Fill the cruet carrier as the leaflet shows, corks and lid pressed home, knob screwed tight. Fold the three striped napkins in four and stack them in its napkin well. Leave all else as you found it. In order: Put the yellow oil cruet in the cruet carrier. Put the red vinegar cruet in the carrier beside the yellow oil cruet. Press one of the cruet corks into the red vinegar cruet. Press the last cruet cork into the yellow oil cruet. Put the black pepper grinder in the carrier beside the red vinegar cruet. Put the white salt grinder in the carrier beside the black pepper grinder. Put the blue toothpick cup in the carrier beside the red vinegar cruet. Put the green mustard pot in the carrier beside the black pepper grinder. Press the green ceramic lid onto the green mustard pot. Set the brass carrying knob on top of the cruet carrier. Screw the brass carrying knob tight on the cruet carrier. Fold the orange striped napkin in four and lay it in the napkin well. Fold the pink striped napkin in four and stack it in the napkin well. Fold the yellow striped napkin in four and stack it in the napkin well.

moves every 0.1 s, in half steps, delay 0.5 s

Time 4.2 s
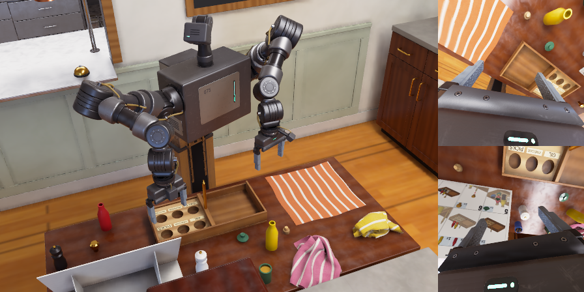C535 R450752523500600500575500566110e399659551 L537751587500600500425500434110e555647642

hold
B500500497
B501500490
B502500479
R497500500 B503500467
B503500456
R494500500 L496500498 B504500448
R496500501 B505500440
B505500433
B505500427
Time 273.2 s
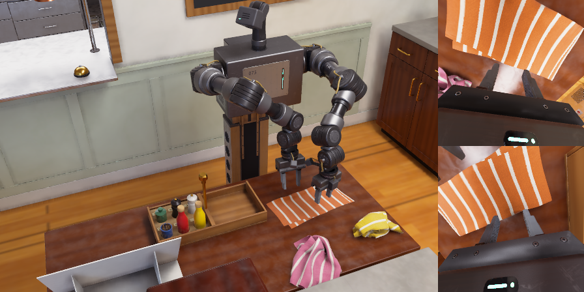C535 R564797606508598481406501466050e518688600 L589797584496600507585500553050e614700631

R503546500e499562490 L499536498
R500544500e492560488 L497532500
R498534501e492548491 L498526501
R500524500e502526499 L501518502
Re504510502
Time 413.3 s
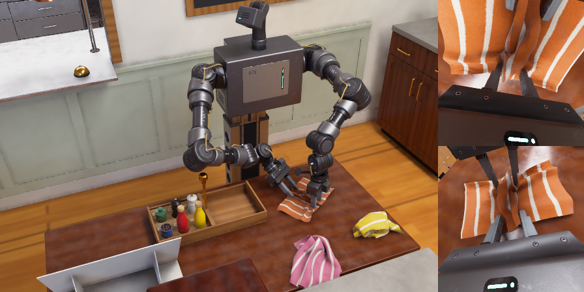C535 R567810610562564456442500419037e472747595 L587812595500600500559500581039e622708632

hold
R500508500501500502497 L501508502501500502497
hold
R500506500500500500497 L501508502500500500497
hold
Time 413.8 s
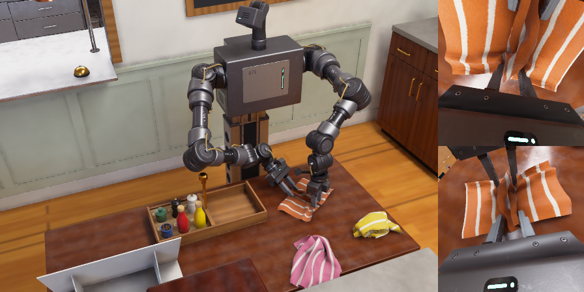C535 R567810610562564455442500419029e472747595 L587812596501600500558499581030e621708632

R499508498501500502497 L503508500502500499497
hold
R499508498501500502497 L502508499503500500497
hold
R500508500500500503497 L501508502500500500497
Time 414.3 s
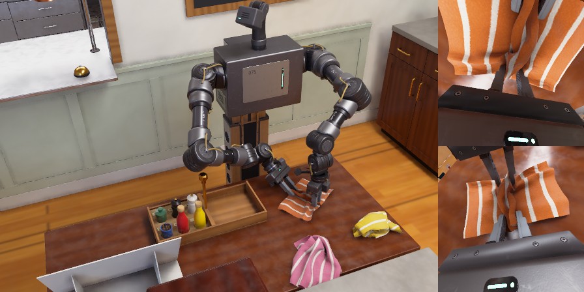C535 R567810610562564455442500419023e472747595 L587812596500600500558500581025e622708632

hold
R500508500501498502497 L501508502500500500497
hold
R499508498501500502497 L502508499502500499497
hold
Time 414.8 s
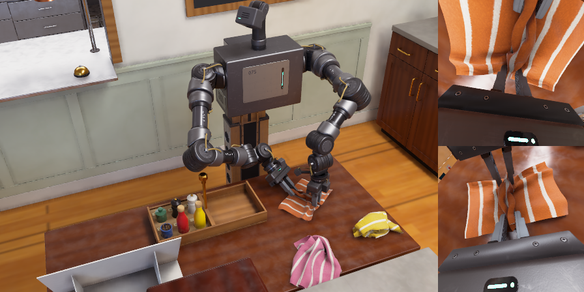C535 R567810610562564455441500419016e472747595 L587812595500600501558499581017e622708632

L503508500501500502497
hold
L501508502500500500497
hold
hold
